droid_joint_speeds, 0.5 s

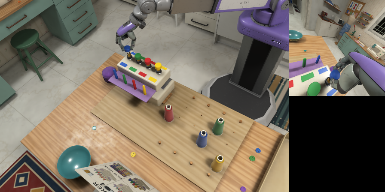R joints 33 103 179 -4 -64 22, 713 -408 277, 13 10 -99, 62 -78 0, 24, tips 14 27 122, 24 66 123, 6 67 123, -8 28 64, -17 31 56. Torso joints 693. Base. Camera 1230 266 1037, -37 -45 -81, -65 75 -11

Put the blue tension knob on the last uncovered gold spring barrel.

[0.00, -0.02, -0.008, 0.00, 0.02, 0.00, 0.90, 0.000, 0.000, 0.000, 0.000, 0.000, 0.000, 0.000, 0.000, 0.000, 0.000, 0.000, 0.000, 0.000, 0.000, 0.000, 0.000, 0.000, 0.000, 0.000]
